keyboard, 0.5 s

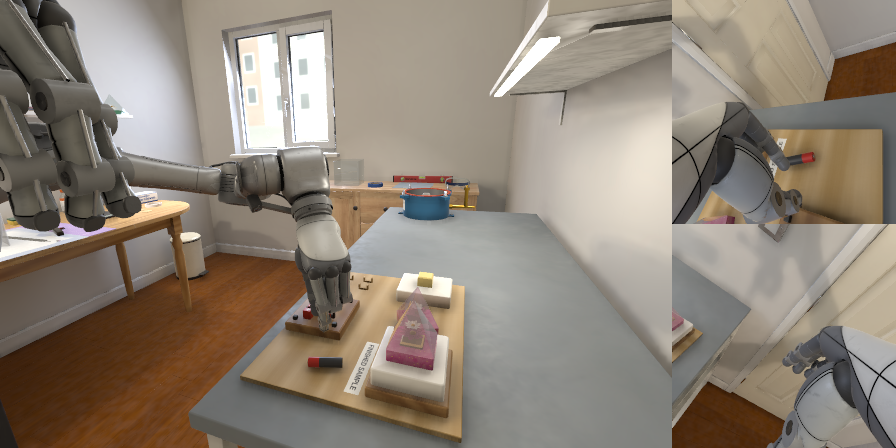R -172 25 184, 0 100 0, 91 0 -42, 104, tips 9 -10 133, 25 112 135, 7 113 135, -11 113 131. L -34 262 438, 1 100 1, -34 -1 94, 13, tips 15 -30 134, 16 -71 136, 7 -47 78, -11 -44 71. Camera 328, -1 27 96, 100 3 0

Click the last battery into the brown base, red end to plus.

L> d6 f9 s39 e22 x1
